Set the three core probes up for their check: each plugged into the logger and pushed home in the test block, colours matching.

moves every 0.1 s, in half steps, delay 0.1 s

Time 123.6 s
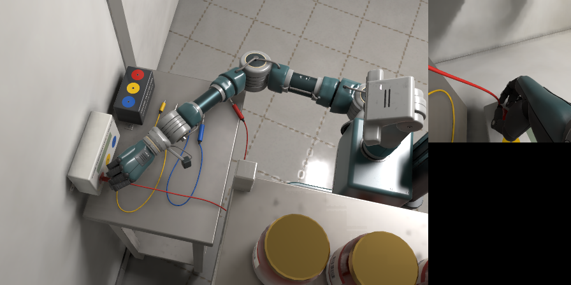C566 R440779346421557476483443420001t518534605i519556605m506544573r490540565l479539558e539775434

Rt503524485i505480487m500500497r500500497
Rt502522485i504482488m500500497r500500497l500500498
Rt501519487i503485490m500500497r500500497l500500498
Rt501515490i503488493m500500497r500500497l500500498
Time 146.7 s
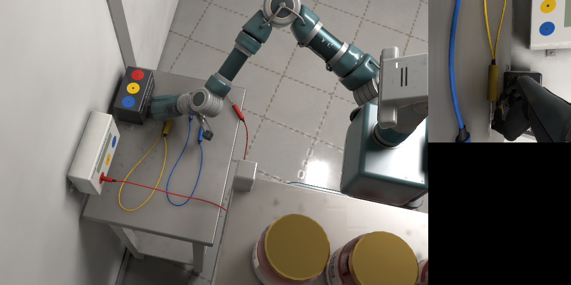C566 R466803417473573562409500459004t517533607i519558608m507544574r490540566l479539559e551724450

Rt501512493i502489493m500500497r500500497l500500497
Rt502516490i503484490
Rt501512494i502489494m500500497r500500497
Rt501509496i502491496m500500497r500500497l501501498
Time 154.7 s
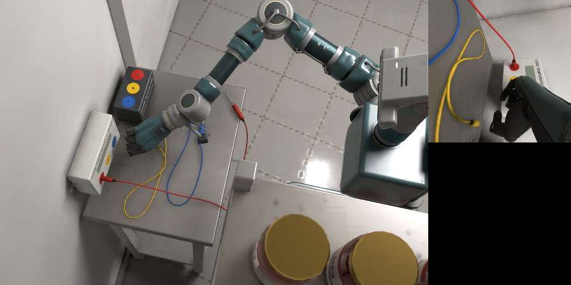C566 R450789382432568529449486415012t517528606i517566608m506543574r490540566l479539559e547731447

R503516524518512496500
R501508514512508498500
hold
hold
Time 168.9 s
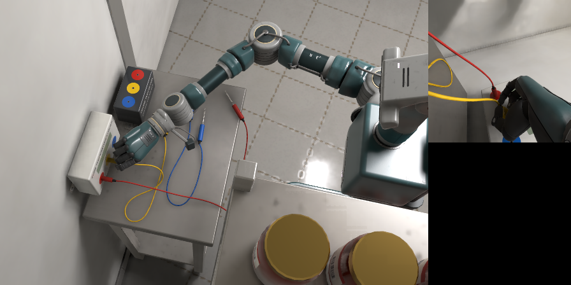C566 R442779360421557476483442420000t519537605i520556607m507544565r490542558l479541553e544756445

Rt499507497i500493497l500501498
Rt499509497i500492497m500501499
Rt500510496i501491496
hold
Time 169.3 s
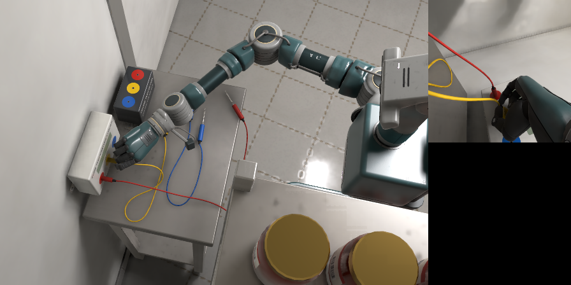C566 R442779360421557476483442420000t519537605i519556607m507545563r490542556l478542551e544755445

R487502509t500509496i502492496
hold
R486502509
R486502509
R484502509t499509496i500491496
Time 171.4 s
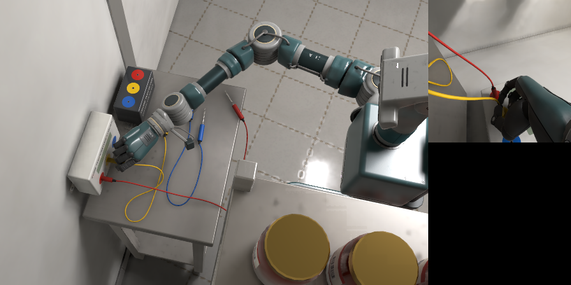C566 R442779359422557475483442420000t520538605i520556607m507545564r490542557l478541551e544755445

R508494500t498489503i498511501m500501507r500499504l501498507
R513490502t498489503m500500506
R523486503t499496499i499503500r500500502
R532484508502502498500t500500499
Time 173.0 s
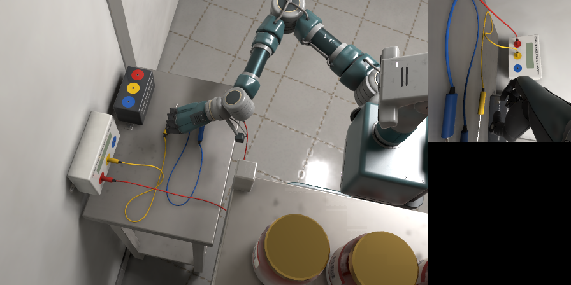C566 R481790401450570552422490439013t518527607i517566608m507544575r490540566l479539559e560745465

R529518533514522491500e495490495
R518510519509514494500
R507504507
R502500500502502498500
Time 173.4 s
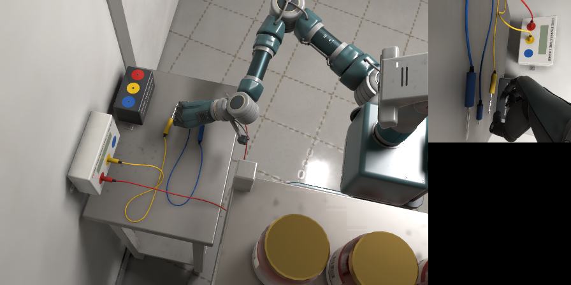C566 R487793408462567564413499450013t518527607i517566608m507544575r490540566l479539559e559743464

hold
R502498498
R502500498
R504508501
R507518505
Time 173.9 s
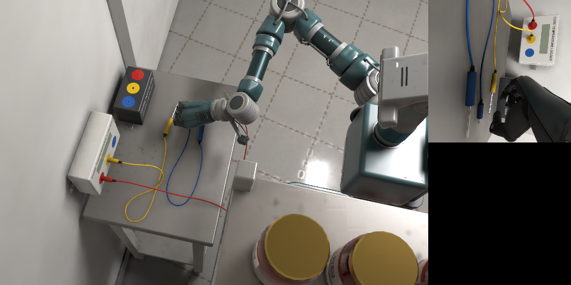C566 R487793408463567564413500450013t518527607i517566608m507544575r490540566l479539559e559743464

R510528508
R510536508
R507534507
R505526503
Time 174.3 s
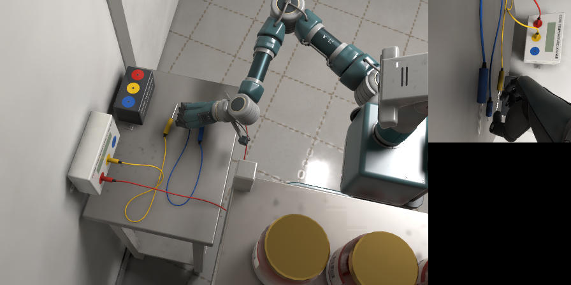C566 R489799410463567564413500450013t518527607i517566608m507544575r490540566l479539559e560746465

R502518502
R502510500502500502500
hold
hold
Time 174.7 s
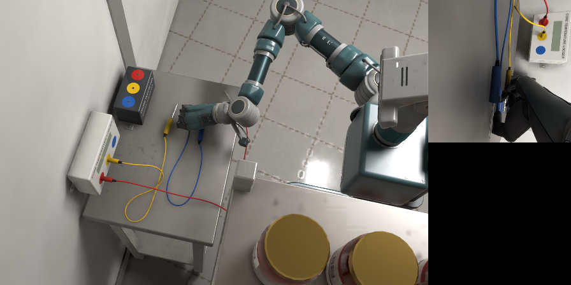C566 R489803411463567565413500450012t517528607i517566608m507544575r490540566l479539559e560748466

hold
Rt501500500
R502502498t501505500i501495500
hold
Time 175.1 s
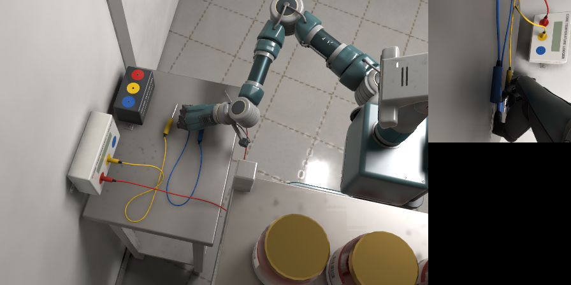C566 R489803411463567565413500450012t517528606i517566608m507544575r490540566l479539559e560748466

R502504498
Ri501495500
Ri500495500
Rt500502500
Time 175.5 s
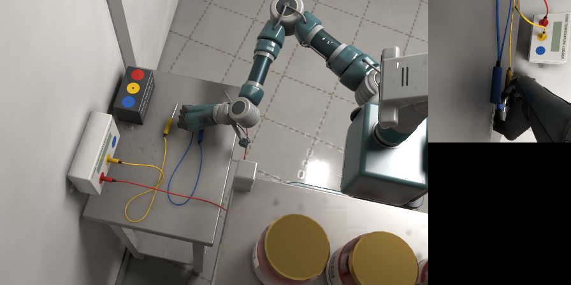C566 R489803411462566565413500450005t517532606i518561608m507544575r490540566l479539559e560748466

R502504500t501503500i501495500
Rt501502499i501497499m500500499
Rt502508495i502492495m500500497r500500498l500501498
Rt502514492i502487492r500500497l500500497
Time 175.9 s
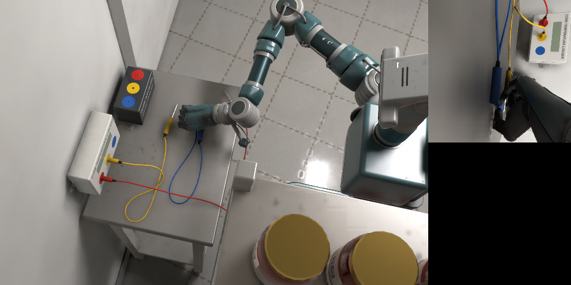C566 R489803411462567565413500450003t517533606i519559608m507544574r490540566l479539559e560748466

Rt502515492i502486492m500500497
Rt503516491i503485492m500500497r500500497l501500498
Rt503516491m500500497r500500497l501501498
Rm500500497l501501498
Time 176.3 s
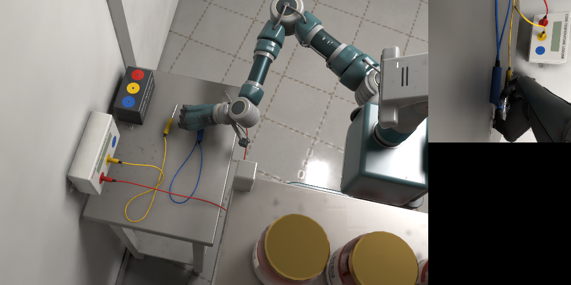C566 R489803411463567565413500450002t517534606i519558607m507544570r491540562l479539556e560748466

Rm500500497r500500497l500500498
R502500500m500500497l500500498
R502494500t503517490m500500497r499500497l500500498
R502490500
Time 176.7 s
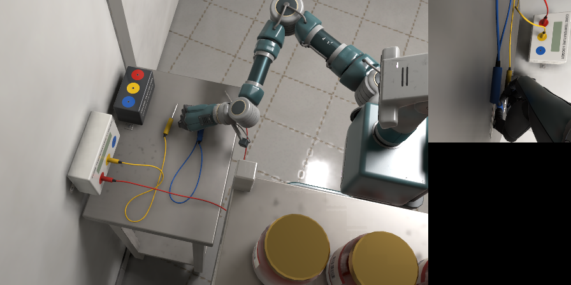C566 R489803411463567565413500450002t517534606i518558607m507544566r491540559l479540553e560748466

R502484498t503515491i503486492m500501497r500501498l500501498
R502486498500500500500t502511494i502490495
Rt501508495i501493497
R502498498r499501499l500501499
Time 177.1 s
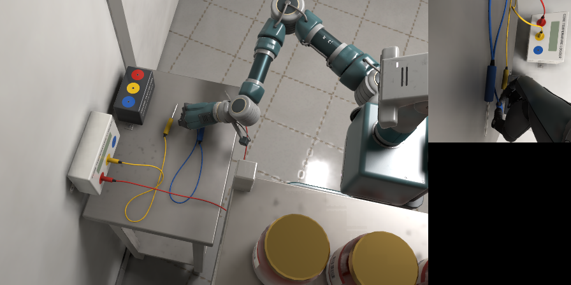C566 R489800411463567565413500450002t518534607i518557607m507545563r491541557l479541551e561747466

hold
Rr499502499
hold
R502502498t501507496i501495497
R502504498501500496500t501506497i501495498
R502508498503500493500t501505497i501496498
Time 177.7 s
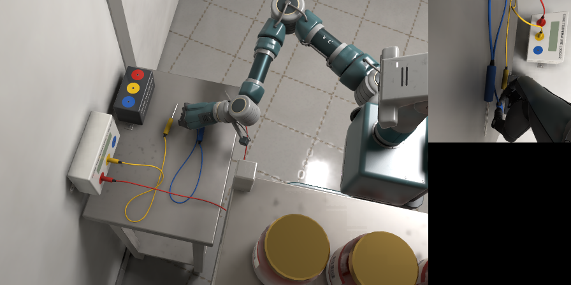C566 R489801411463567565413500450003t518534607i518558607m507545563r490543556l478542550e561747466

R499510496505500493500t500505497
R500510498505500493500i500497499
R502508498t500504498r500500501l500500501
R502506498m500500501
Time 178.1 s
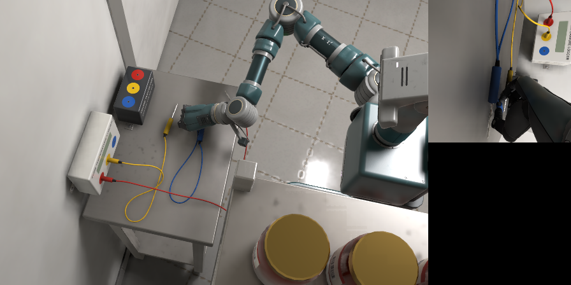C566 R489803411467567566413506450003t518534606i519558607m507545563r490543556l478542550e559747465

R502508498
Rt501505497i501496499
Rt501506497
Rt501507496i501495498m500500499r500501499
Rt501508496i501494498
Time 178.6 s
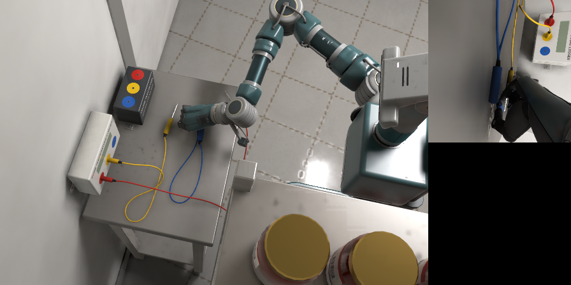C566 R489803411466567566413506450003t518534606i519558607m507545563r490543556l478542551e559747464

R504508497502500498500
hold
hold
R504508497498500500500
R504508497497500505500
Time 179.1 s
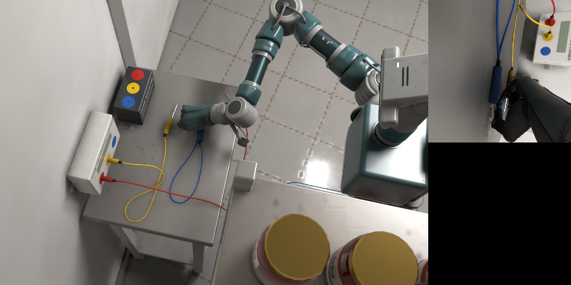C566 R489803411467567567413506450003t518534606i518557607m507545563r490543556l478542551e559747464

R504510497497500507500
R504510497497500505500
R502510498498500502500
hold
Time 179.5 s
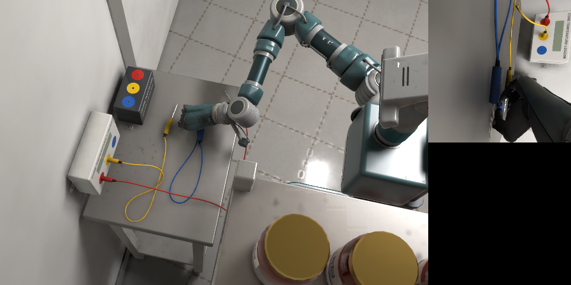C566 R489803411464567565413501450003t517534606i518558607m507545563r490543556l478542551e560748465

hold
R502508498
R502504498
R502498498
R502488498
R498476492498496502500
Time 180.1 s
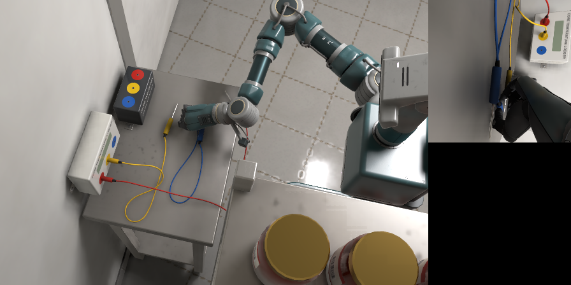C566 R489803411464567565413501450003t517534606i519557608m507545563r490543556l478542551e560748465

R493466485495490505500t501506496i501496498l501500499
R485460476491484508500t500504497i500498499l501500500
R475454466486476511500t500504498m500500501r500499501
R466452454481468516500m500500502l500500501
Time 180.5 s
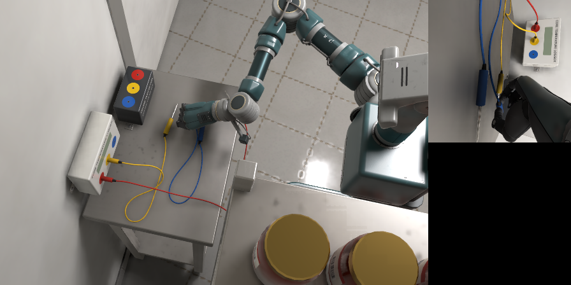C566 R487797408458568560417497445002t517534606i519558608m507545563r490543556l478542551e561745467

R459452447477462519500i501496498
R454452444475458519500t501504498
R451452440473454520500t501505497i501495498m500500499
R449452441474454522500t501506497i501494498r500501499l501500499
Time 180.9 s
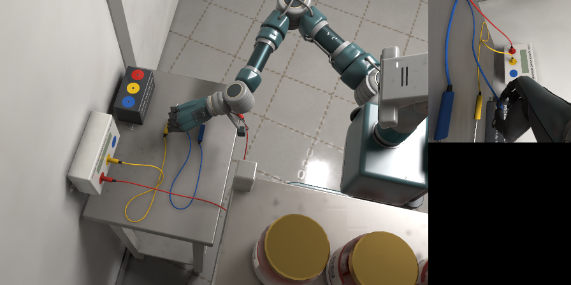C566 R477786396436569534436477427002t517534606i519558608m507545565r490542557l478542552e564745469

R450454443474454522500t501507497i501494497
R448460445475458519500t501508496i501493496
R447464452477462517500m500500499
R451474461480468514500i501492496
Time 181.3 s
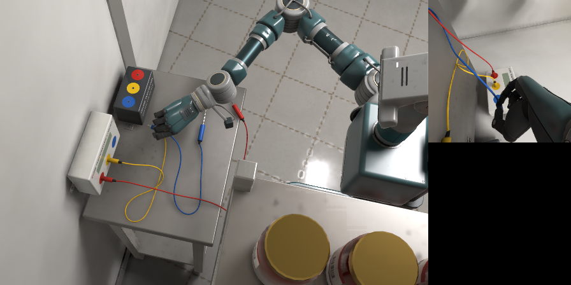C566 R465776383422562498467455417002t517534606i519558608m507545563r490543556l478542551e563748468

R454482475486476513500
R462492485491486508500
R470498492495492503500t501506497i501494497
R481502498t501505498i501495498
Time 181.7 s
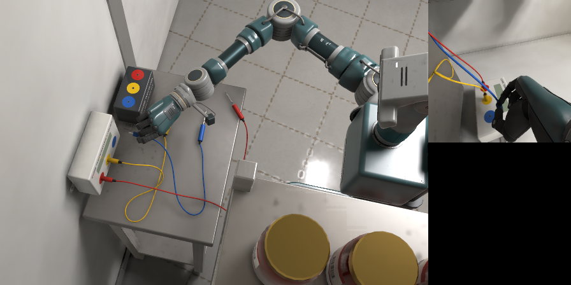C566 R455772376419554477486444418002t517534606i518558608m507545563r490543556l478542551e557751463

R488502500t501504498i501496498m500500501
Rt500504498r500499501l500500501
Rm500500502
hold
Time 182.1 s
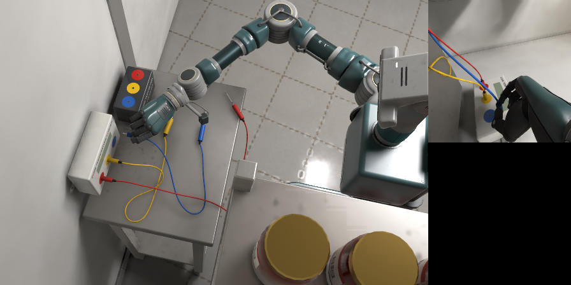C566 R452772376419553475488443419002t518534606i519558608m507545563r490543556l478542551e555751461

hold
R499506494
R494512491500500498500
R489520486499500496500
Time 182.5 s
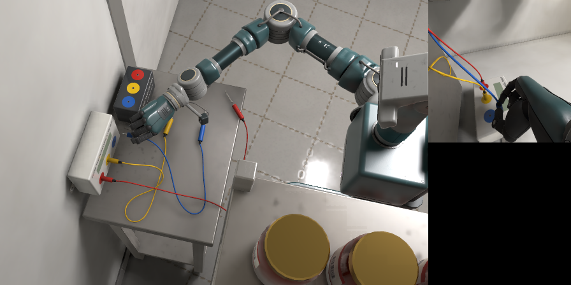C566 R451773376419553475488443419002t517534606i519558608m507545565r490542557l478542552e555751461

R484524483499500496500
R484524483499500496500
R487518488
R489508494500500498500
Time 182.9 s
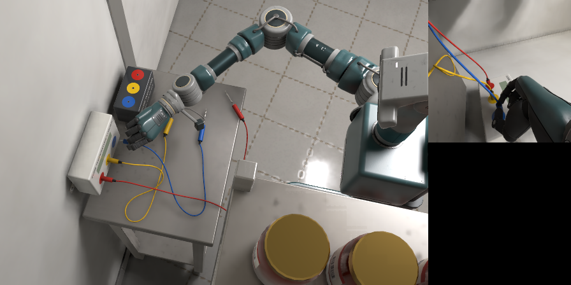C566 R448778373421556474486443419002t517534606i519558608m507545565r490542557l478542552e552753457

R489500498
R488496502
R490500500
R494500499
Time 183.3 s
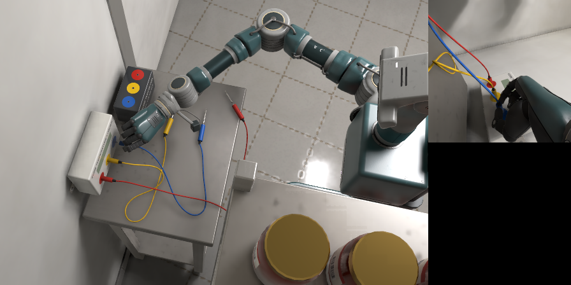C566 R445779373421556474485443419002t517534606i519558608m507545565r490542557l478542552e550753455

R496500499
hold
hold
Rt501505498i501495498
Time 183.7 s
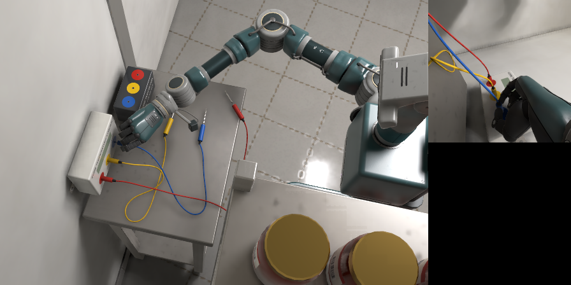C566 R444779373421556474486442419002t517534606i519558608m507545565r490542557l478542552e550753454

Rt501506498m500500499
Rt501508497i501493497
R500500498t502513494i502488494
R498500498t502517490i503484490
R496500499r500501499
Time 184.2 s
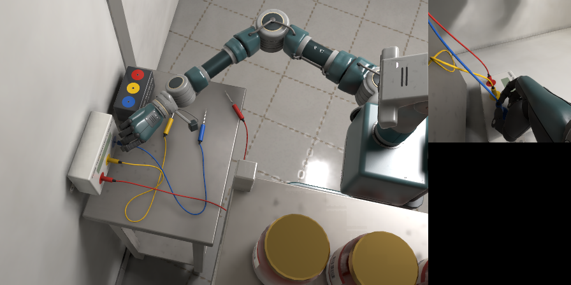C566 R444779373421556474485442420002t518534606i520557608m507545564r490542557l478542552e550753454

R495500497t502518490i501484489m500500499l500500499
R494500499
R492500502
R490500502
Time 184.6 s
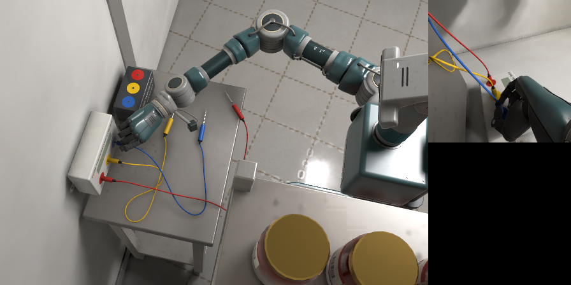C566 R444779373421556474486442419002t518534607i518557608m507545563r490543556l478542551e549752453

hold
hold
R496500501
hold
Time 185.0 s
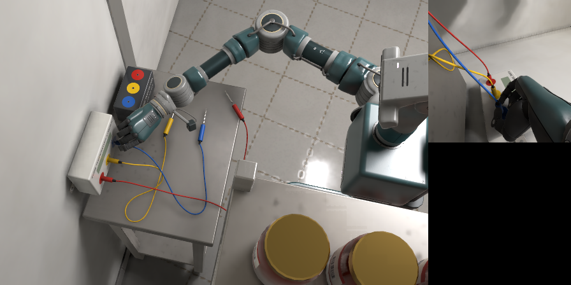C566 R443779373421556474486442420002t518534607i518557608m507545563r490543556l478542551e549752453

Rt501514492i503487493
R498500500t500505498i501495498
R502500498t500499500i500501500
R504500497t500498500
R505500495t500498500i500502500
Rt500497500i500503500
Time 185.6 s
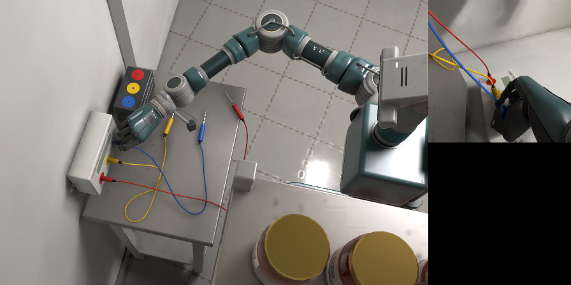C566 R443779373421556474485443420004t518532607i518558608m507545563r490543556l478542551e549752453

R505500495t500497500i499503500
R507500494t500498500i499504500m500499502r500499502l500499501
R509500496t500501500i500502500m500499506r500498503l501499504
R511502496t499501500m500498507r500497505l500499503
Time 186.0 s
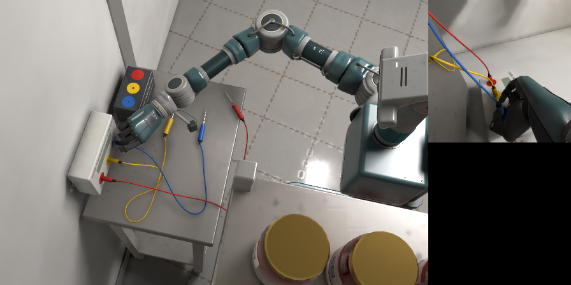C566 R444779373421556474485442420009t518530607i518562608m507544564r490542557l478541552e549753454

R509502496m499499507r500499506l501499505
R509502496m499500505r500499504l500500503
Rm500501504r500500504l500500503
R504500497l500500502
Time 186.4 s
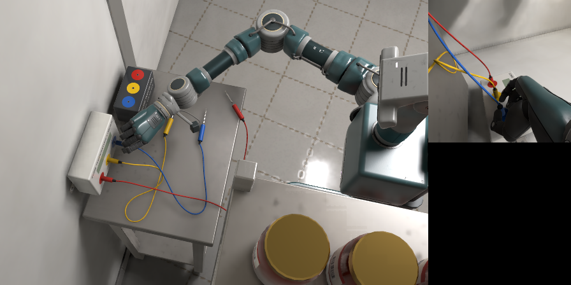C566 R445780372421556474485442420007t518531607i518563608m506543572r490540563l478540557e550754455

Rr500500502
hold
Rl501500501
Rt500503500i500497500l501499501
R503498495t500504498i500497498
Rt501513494i502488494m500500498r500500498l500500499
Rt500502500i500498500m499500500r499500500l500500501
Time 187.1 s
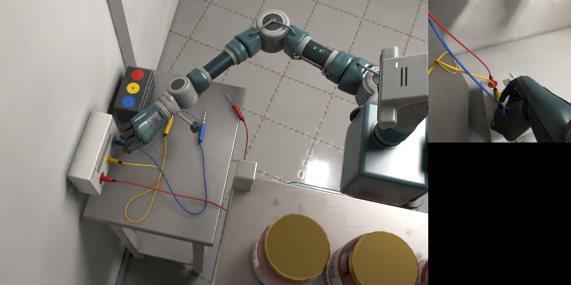C566 R446780372421556474485442420005t518533607i518561608m507543574r490540566l479539559e550754455

Rt501508496i502491496m500500499r500500499l500500499
R502500498t503518489i504483489m500500497r500500498l500500498
Rt503523484i505479484r500500497l501500497
Rt502519487i504481487m500500497r500500497
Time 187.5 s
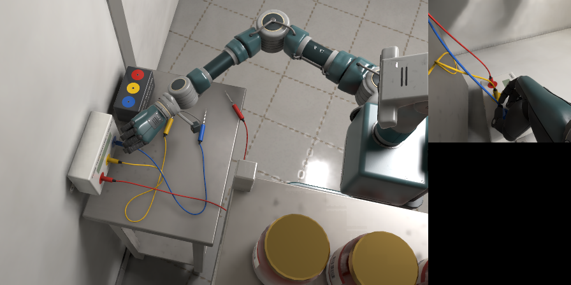C566 R446780372421556474485442420001t518535606i519559607m506543572r490540564l479539558e550754455

Rt502518488i504483489m500500497r500500497l501501498
Rt501515491i503486492m500500497r500500497l501500498
Rt500511493i502489495m500500497l500500498
Rt500508495i502492497m500500497r500501497l500500498
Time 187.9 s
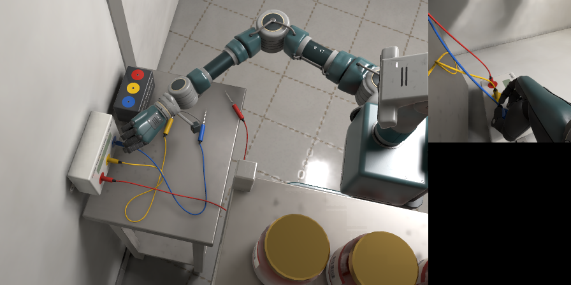C566 R446780372421556474485442420001t519535607i518558607m507544568r490540561l479540555e550754455

R498498498t499506496i501494498m500500497l500500498
R496500501t499504497i500496499m500500497r500501498l500501498
R496500501t499503498i500497499m500501498r500501498
Rt499502498i500498498m500501500r499502499
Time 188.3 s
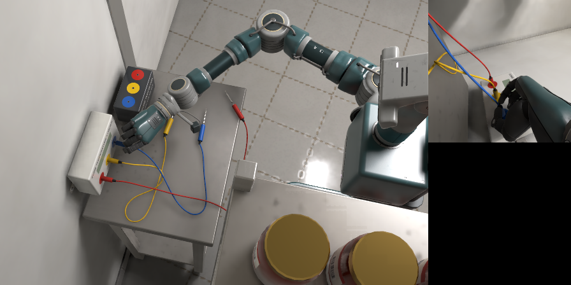C566 R445780372421556474485442420002t518534606i518558608m507544564r490541558l479540553e550754454

R500498498t499501499i500498499m500500502r499501501l500500501
Ri500499499m500500504r500500503l500500502
Ri500498499l500500503
Rt500502499m500500502l501500501
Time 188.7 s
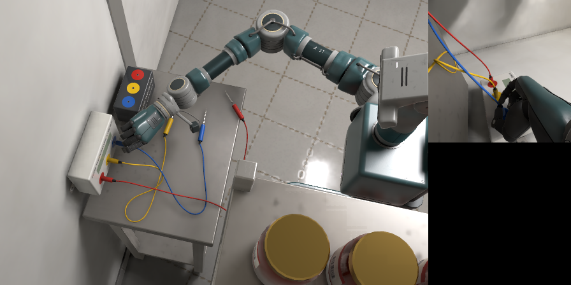C566 R445780372421556474485442420002t518534606i518558608m507544565r490542558l478541553e550754454

Rt500504499i501496498
R504500497t500506498i501494497m500500499r500500498l500500498
Rm500500497
R505502495t500507497i501493496r500501497l500501498
R507502493t500506497i501493497m500501497
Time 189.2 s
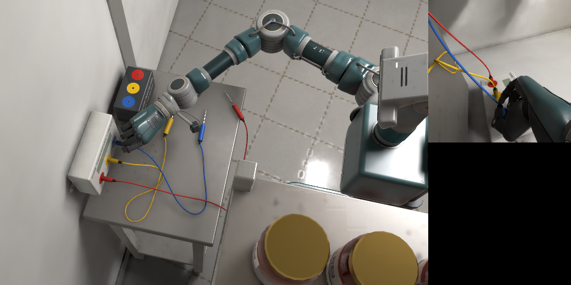C566 R445780373421556474485442420002t518535606i518558608m507544566r490542558l478541553e550754455

Ri501494497l500501499
Rt501505497r499501499
R504498497t501504498i501495497l500500499
R502496500t501503499i501496498l501500500
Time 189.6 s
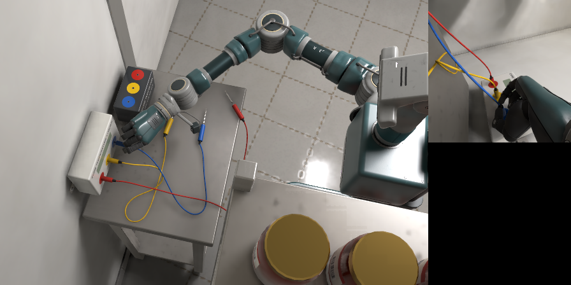C566 R446780372421556474485442420002t517535606i518558608m507545563r490543557l478542552e550754455

Rt500502500i500498500m500499502r500499501l501499501
R500496500m500499503r500499502l501499502
Ri500501501m500499504r500499503l501499503
Rm500500504r500499503
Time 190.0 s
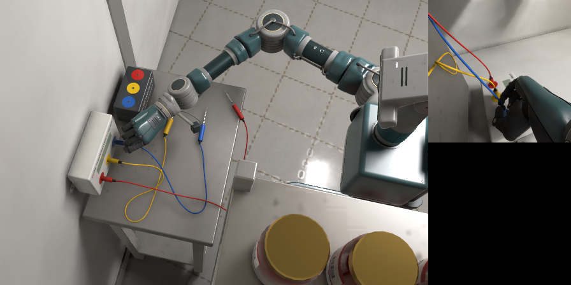C566 R446780372421556474485442420000t517537606i519555607m507544565r490542557l479541552e550754455

Ri500500501r500499503l500499503
Rm500500503r500499503
hold
Rt500499501i500501500m500500502r500500502l501500502
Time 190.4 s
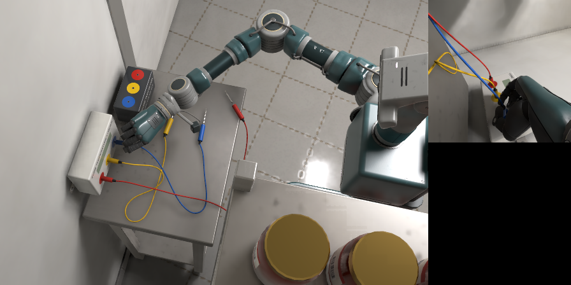C566 R446780372421556474485442420000t518537606i519555608m507544569r490541562l478540556e550754455

R502498500t500497501i499504500m500500502r500500502
Rt500495501i499506500m500499503r500499503l500500502
Ri499506500m500499503r500500502l500500502
Rm500500502r500500502
Ri500501500
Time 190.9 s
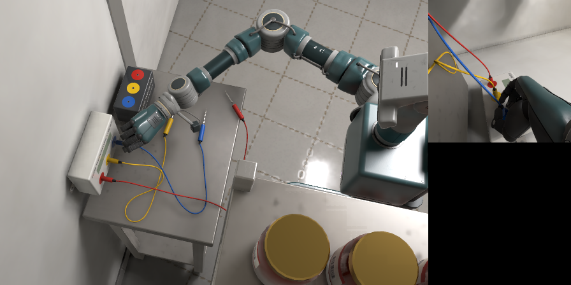C566 R446780373421556474485442420004t518533607i518561608m507543573r490540565l478540558e551754455

hold
R504498497
hold
R504498497
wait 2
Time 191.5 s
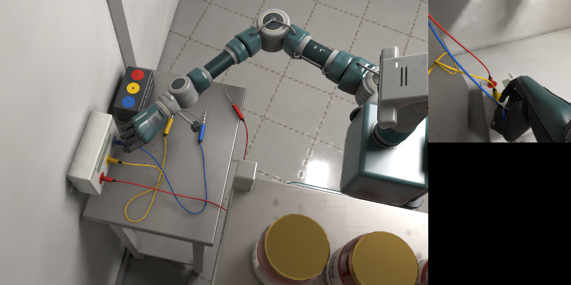C566 R446779373421556474485442420006t518532607i518562608m507543574r490540566l478540559e551754455

hold
Rt500503499i500498499
R502500500t501511495i502491496m500500498r500500498l500500499
R502502500t500503499i500498499m499500500r500499500l500499500
Rt501509496i501492497m500500499r500500498l501500499
R498500498i501493497m500500497r500500497l501500497
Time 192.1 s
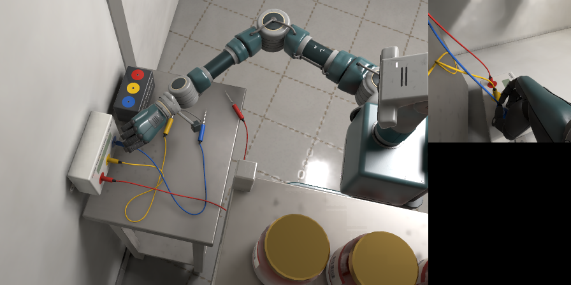C566 R446780373421556474485442420000t518537605i519558606m506543573r490540565l478539559e551754455

R496498501t501508495i502492496
R494498501t501510495i502491496m500500497r500500497
R492500502i502490495m500500497r500500497l500500498
Rt501508496i501492496m500500497l500501498
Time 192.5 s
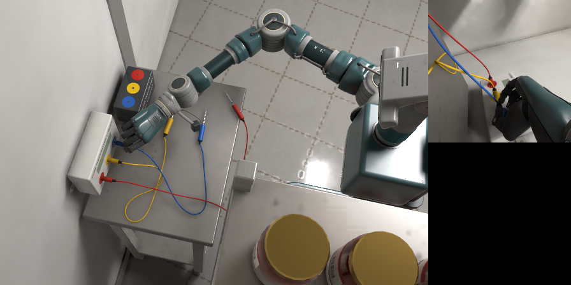C566 R446779373421556474486442420000t518538605i520558607m507543569r490540562l479539556e551753455

Rt500505498i500494497m500500497r500501497l501501498
Rt500503500i499496498m500500497r500501497l501501498
Rt500501501i499497499m500500497l500501498
Rt500500501i499498500m500501498r500501498
